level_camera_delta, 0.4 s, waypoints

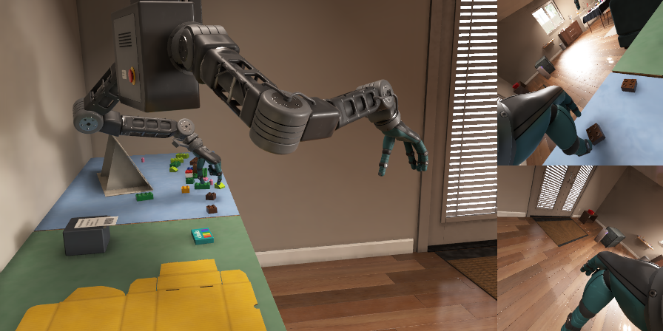R 385 314 1221, 0 100 0, 89 0 45, 96, tips 15 -12 123, 21 106 124, 4 106 125, -13 107 122. L -159 484 1771, 1 100 0, -96 1 28, 32, tips 15 -14 124, 15 -79 125, 6 -44 74, -10 -40 66. Base. Camera 1334, -1 23 97, 100 3 0

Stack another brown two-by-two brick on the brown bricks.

R500500501 L500530497500499500499t500500500m500500500r500500500 B500500500
